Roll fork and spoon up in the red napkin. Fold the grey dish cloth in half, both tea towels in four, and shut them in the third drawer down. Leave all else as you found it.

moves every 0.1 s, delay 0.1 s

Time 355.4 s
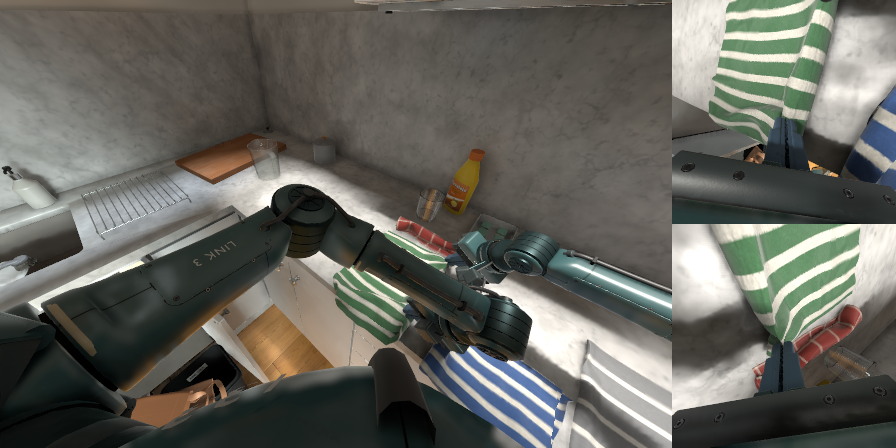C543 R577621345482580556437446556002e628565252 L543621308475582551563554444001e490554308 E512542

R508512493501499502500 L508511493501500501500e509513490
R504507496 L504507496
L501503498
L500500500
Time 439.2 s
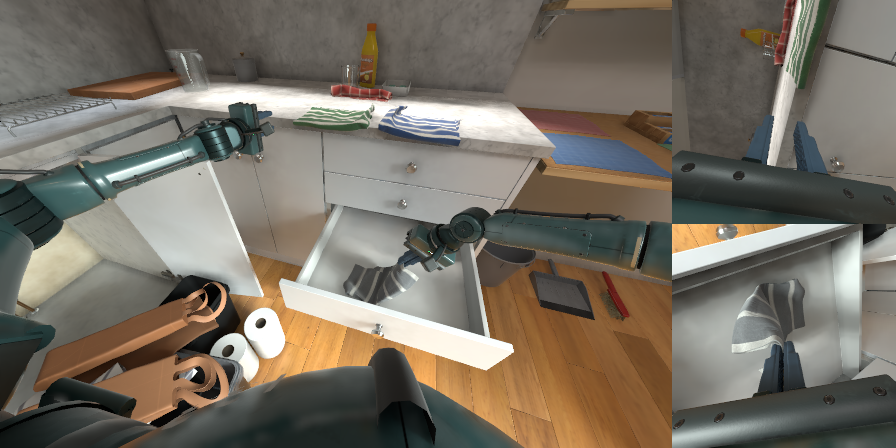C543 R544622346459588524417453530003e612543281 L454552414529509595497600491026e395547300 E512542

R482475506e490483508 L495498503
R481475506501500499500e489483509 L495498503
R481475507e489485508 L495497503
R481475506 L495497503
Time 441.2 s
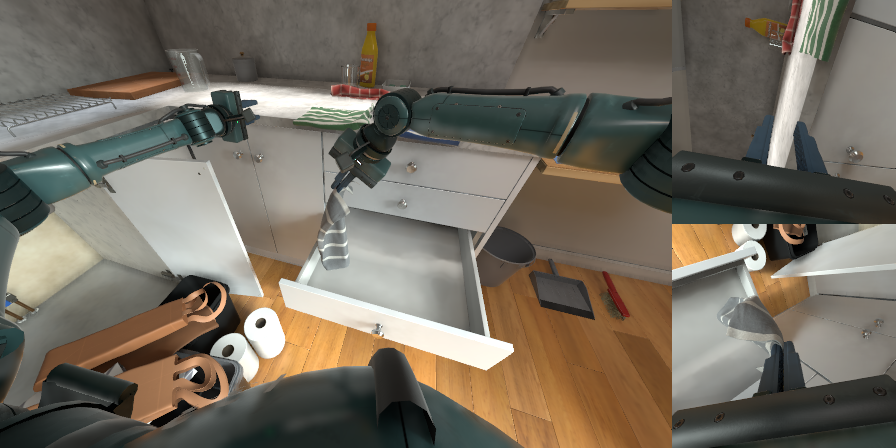C543 R497572361455584531420447528003e580521295 L443547421529509595497600491026e395540300 E512542

R475494509501500502500 L495498503
R473498510501500503500 L495498503
R470500510501500503500 L495498503
R467500511502500503500e468506506 L496497503
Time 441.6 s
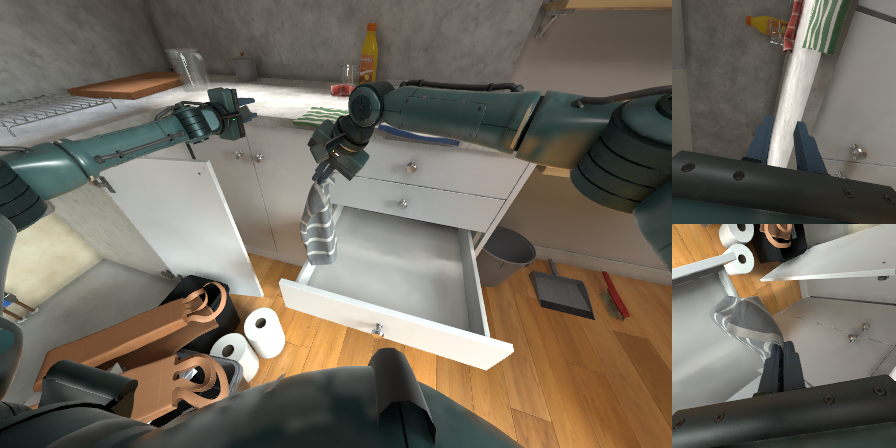C543 R487571364452582532422444528003e572522297 L441546422529509595497600492026e396539300 E512542

R466499512502500502500e464505504 L496499502
R468500511501500503500e465507503 L495498502501500500500
R472500510501500503500e468510502 L495498503
R477500508501501503500 L496498503
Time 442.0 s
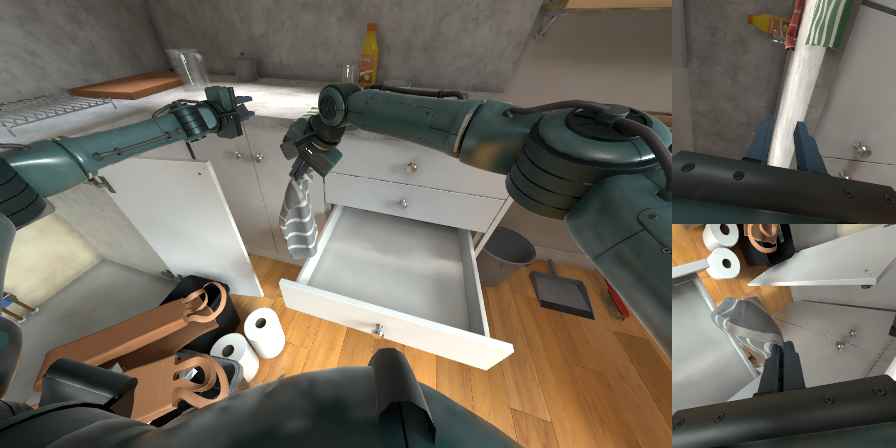C543 R473571368449580533424441527003e558525298 L439546423529508595497600492026e396538300 E512542

R482501506501501503500 L496497503
R489503504501500502500 L496498502
R494508502 L496498502
R498516501 L496498502
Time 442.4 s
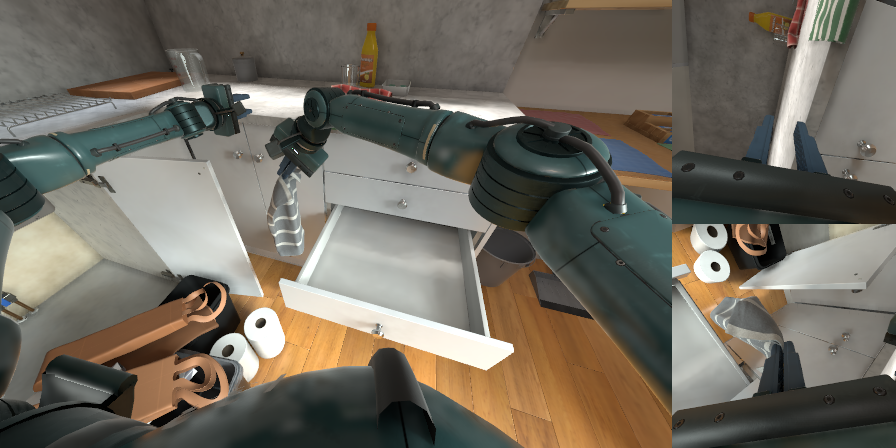C543 R467572370447578534426438526003e549529298 L437544424529508595497600492026e396537301 E512542

R499524500 L496498503
R499530500 L496498503
R499531500 L497498502
R500520500 L498499501
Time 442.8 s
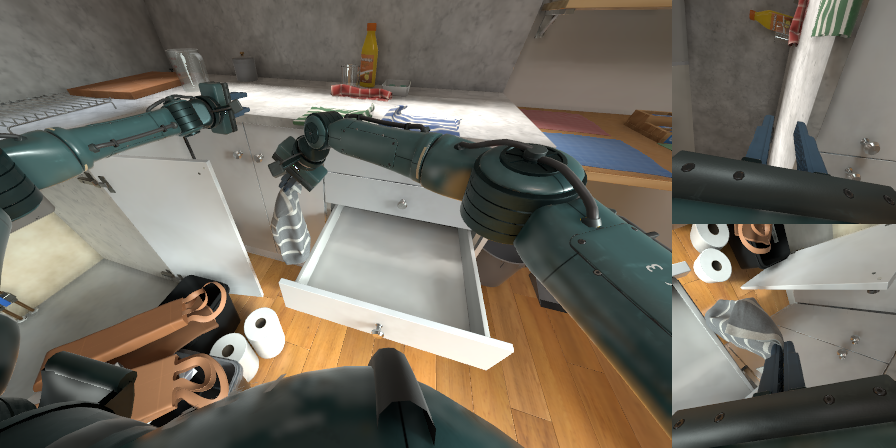C543 R466582370447578534426438526003e549534298 L436543425529508595497600492026e397535301 E512542

R500507500
hold
R500500500
hold
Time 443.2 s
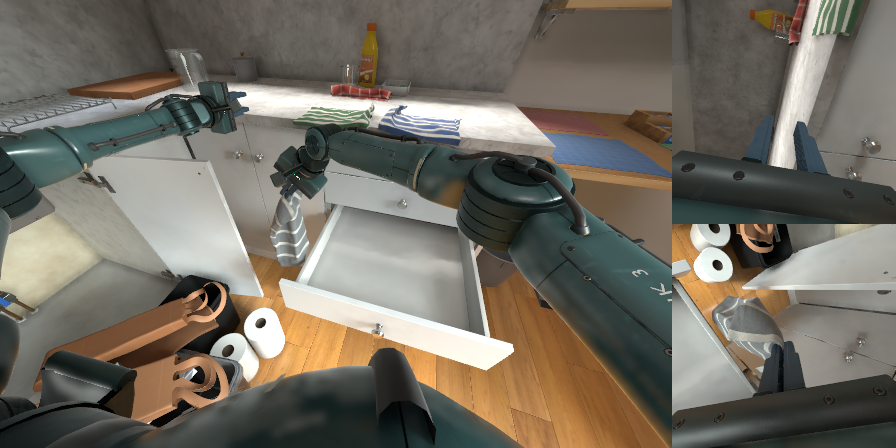C543 R466586370447578534426438526003e549537299 L435543425529508595497600492026e397535301 E512542

hold
hold
hold
hold
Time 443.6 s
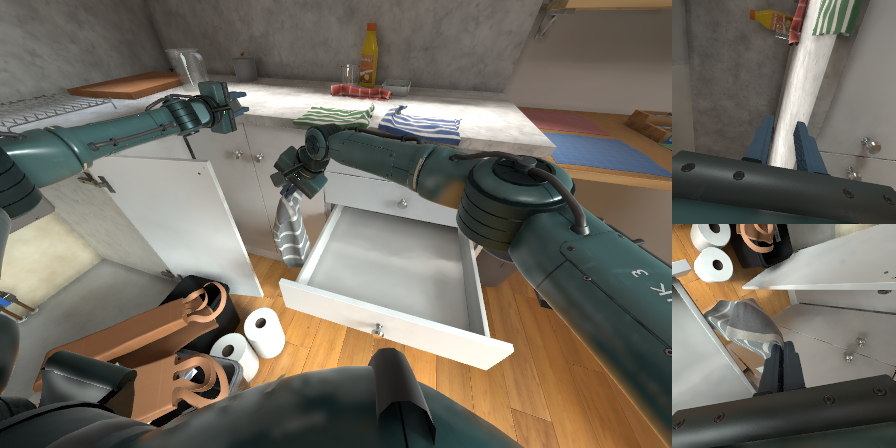C543 R466586370447578534426438526003e549537299 L435543425529508595497600492026e397535301 E512542

hold
hold
hold
hold
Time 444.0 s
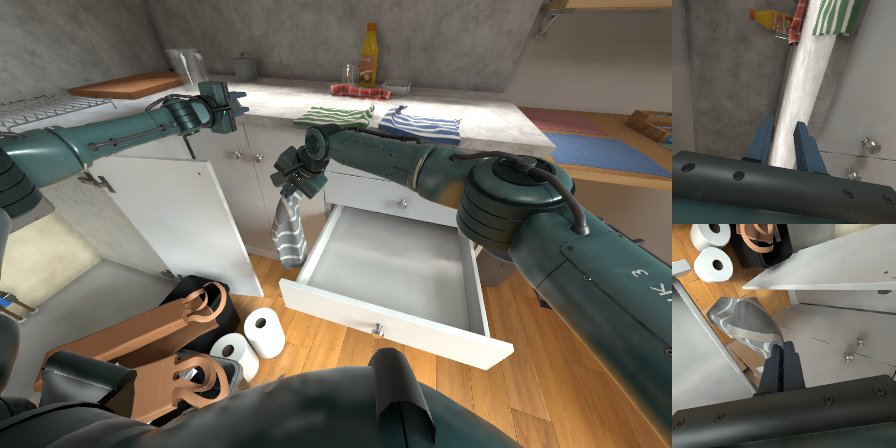C543 R466586370447578534426438526003e549537299 L435543425529508595497600492026e397535301 E512542

hold
hold
hold
hold
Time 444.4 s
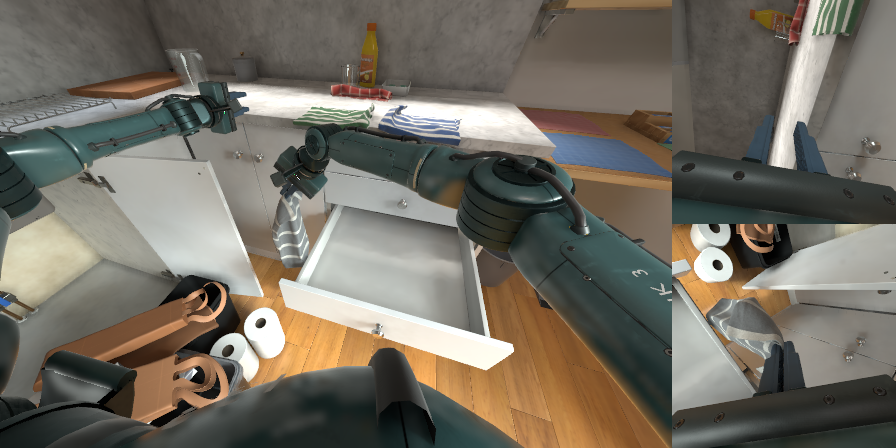C543 R466586370447578534426438526003e549537299 L435543425529508595497600492026e397535301 E512542

hold
hold
hold
hold
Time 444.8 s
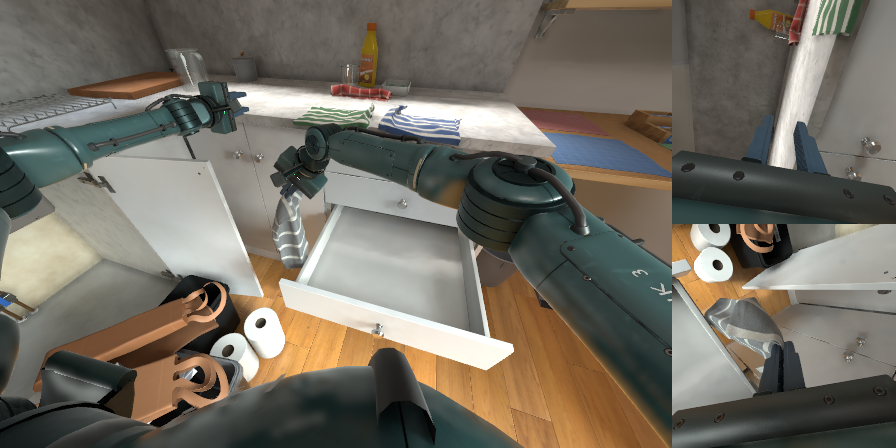C543 R466586370447578534426438526003e549537299 L435543425529508595497600492026e397535301 E512542

hold
hold
hold
hold
R500508500e499500500
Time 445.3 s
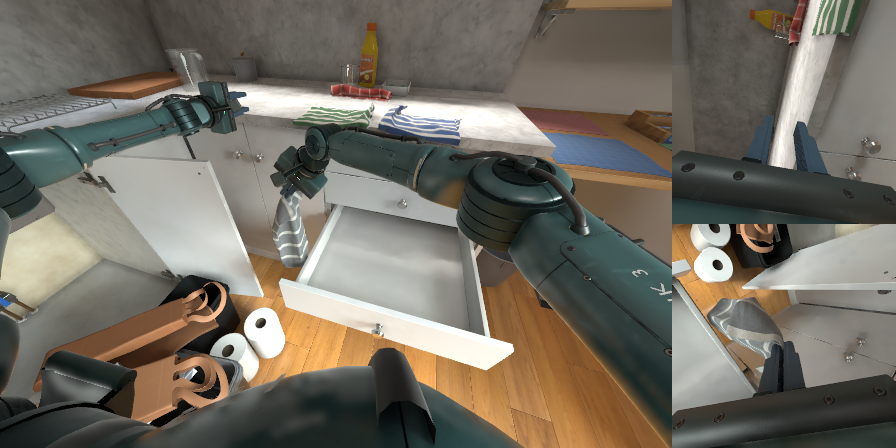C543 R466586370447578534426438526003e549537299 L435543425529508595497600492026e397535301 E512542

R500516500
R501518499
R502518499
R503517499
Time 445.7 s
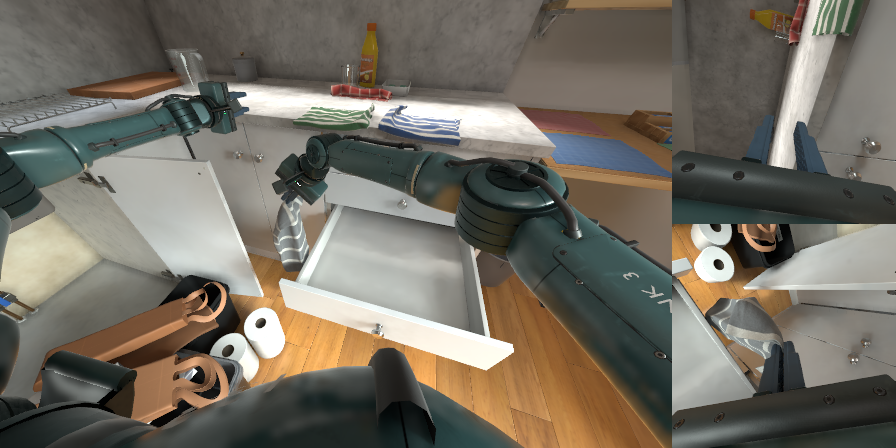C543 R466591370447578534426438526003e548539299 L435543425529508595497600492026e397535301 E512542

R503516499501500500500
R504514499
R506513498500500499500
R508512497499500499500
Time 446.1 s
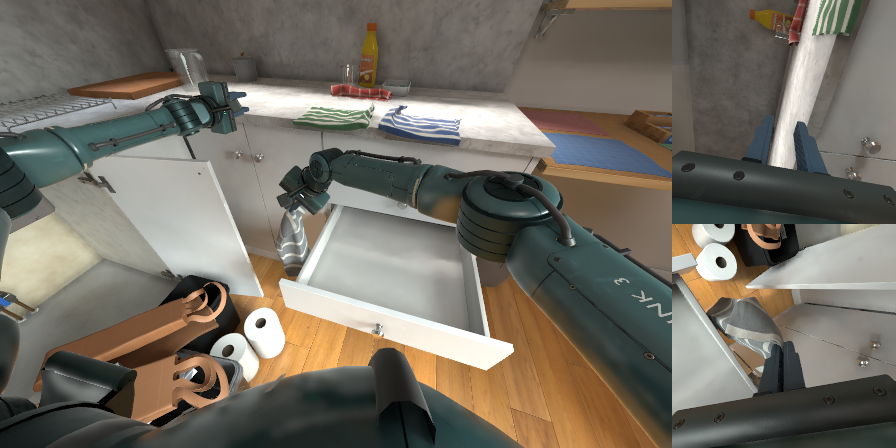C543 R467598370447578534426438526003e550543299 L435543425529508595497600492026e397535301 E512542

R510511496498500499500
R512511496
R514511495499499499500
R516511495499499499500
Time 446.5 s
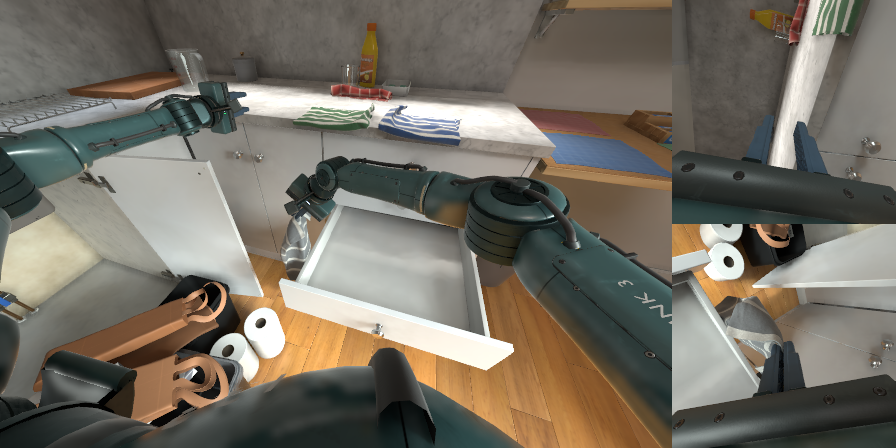C543 R472603368448579533425440527003e554544299 L435543425529508595497600492026e397535301 E512542

R517510494499500498500e515498501
R518509494499500499500e516496501
R518509494499499499500
R518511494499499499500
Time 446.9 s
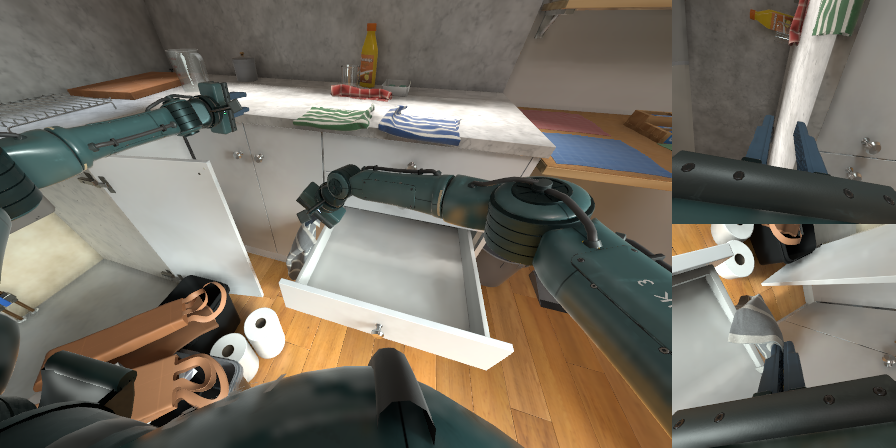C543 R480608366450581531423442527003e563544300 L435544425529508595497600492026e397535301 E512542

R517511493499499499500
R516511494499500499500
R516512495499500499500
R515512495499500499500
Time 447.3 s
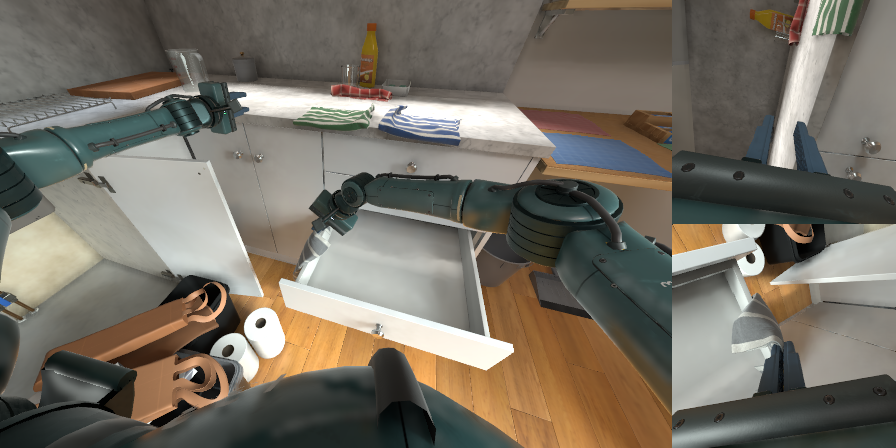C543 R487612363451582530422443528003e569545299 L435544425529508595497600492026e397535301 E512542

R514512495499499499500
R515512495
R515513495499500499500e510500498
R515513495
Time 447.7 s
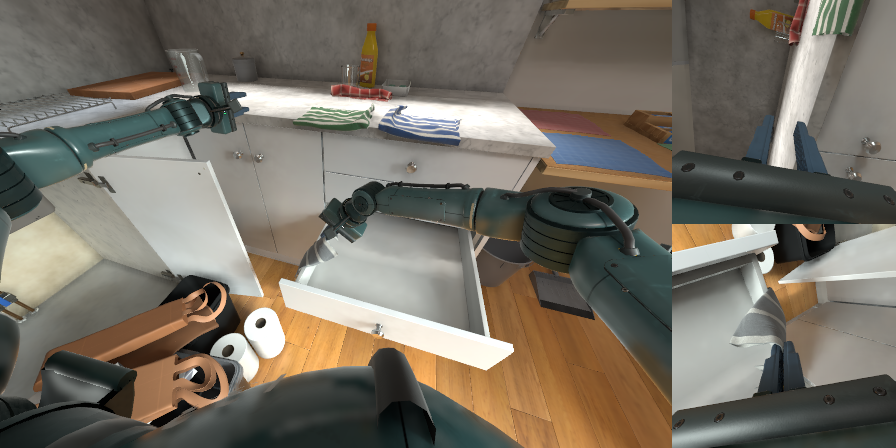C543 R493617362452583529421445527003e573547299 L435544425529508595497600492026e397535301 E512542

R514512495500500499500
R516513495
R515513495499499499500
R515514495
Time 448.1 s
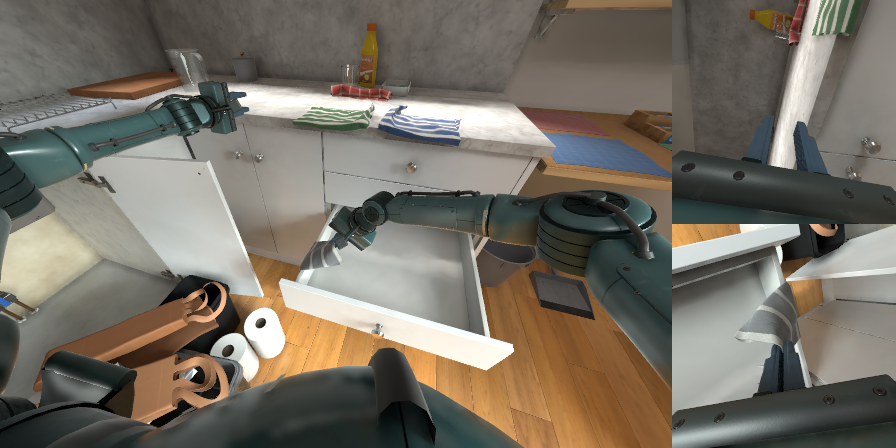C543 R499622360453583528421446528003e577547298 L435544425529508595497600492026e397535301 E512542

R515514495499500499500
R516514495
R515513495499500499500
R515514495
